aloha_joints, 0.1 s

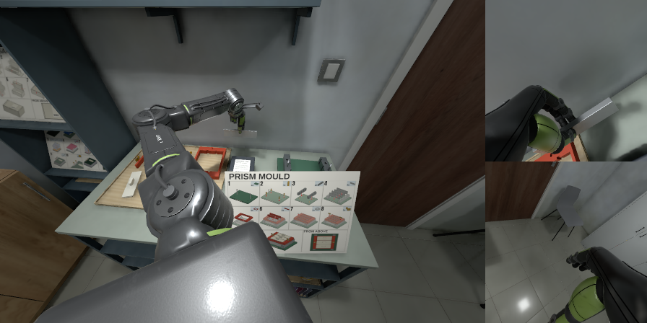R joints 129 92 -83 125 -85 97 -147, 330 -377 1211, 0 0 -100, 100 1 0, 96, tips 15 -12 123, 21 106 124, 4 106 125, -13 107 122, -28 104 102. L joints 108 103 -108 85 58 -63 50, 332 723 989, 0 1 -100, -50 -86 0, 5, tips 15 -35 124, 24 -55 125, 6 -55 126, -10 -43 56, -22 -42 50. Torso joints 456. Base. Head 66 43. Camera 54 78 1430, 30 67 -68, 91 -41 0
[1.887, 1.796, -1.891, 1.488, 1.017, -1.097, 0.866, 0.05, 0.015, -0.035, 0.124, 0.024, -0.055, 0.125, 0.006, -0.055, 0.126, -0.010, -0.043, 0.056, -0.022, -0.042, 0.050, 2.249, 1.606, -1.447, 2.177, -1.480, 1.693, -2.571, 1.00, 0.015, -0.012, 0.123, 0.021, 0.106, 0.124, 0.004, 0.106, 0.125, -0.013, 0.107, 0.122, -0.028, 0.104, 0.102, 0.456, 0.000, 0.000, 0.000, 1.150, 0.752]

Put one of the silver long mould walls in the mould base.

[1.852, 1.675, -1.913, 1.497, 1.001, -1.117, 1.011, 0.00, 0.017, -0.055, 0.117, 0.022, -0.045, 0.121, 0.005, -0.046, 0.121, -0.010, -0.043, 0.056, -0.021, -0.042, 0.050, 2.249, 1.608, -1.448, 2.177, -1.480, 1.692, -2.572, 1.00, 0.015, -0.012, 0.123, 0.021, 0.106, 0.124, 0.004, 0.106, 0.125, -0.013, 0.107, 0.122, -0.028, 0.104, 0.102, 0.456, 0.000, 0.000, 0.000, 1.150, 0.752]
